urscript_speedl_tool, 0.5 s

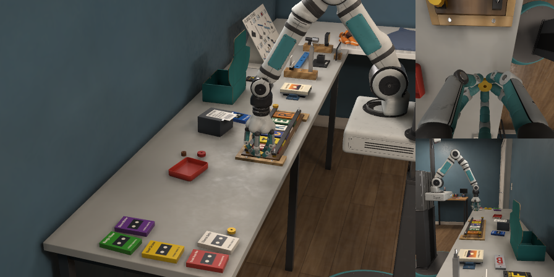R 178 977 2003, 0 100 -1, 30 -1 -95, 21, tips 0 -18 146, 17 -6 147, 11 16 147, -11 15 147, -16 -5 146. Base. Camera 1078, 0 42 91, 100 1 0

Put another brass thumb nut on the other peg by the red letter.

speedl(in_tool([0.181, -0.153, -0.001, 0.01, 0.00, -0.82]), a=5)
rq_move(245)
set_thumb([0.000, 0.000, 0.000])
set_index([0.000, 0.000, 0.000])
set_middle([0.000, 0.000, 0.000])
set_ring([0.000, 0.000, 0.000])
set_little([0.000, 0.000, 0.000])
set_base([0.000, 0.000, 0.000])
